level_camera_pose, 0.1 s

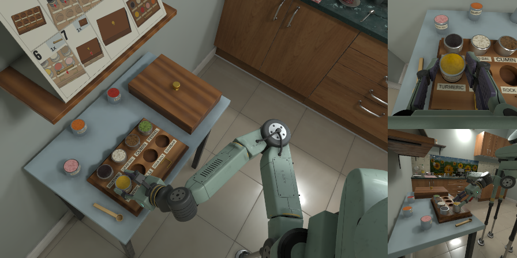R -99 930 314, -69 60 41, 51 -1 86, 51. Base. Camera 1775, 11 86 49, 99 -13 0
R475732328431560541551499586051 B500500500

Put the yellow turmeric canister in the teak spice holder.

R475734328431560541550499586042
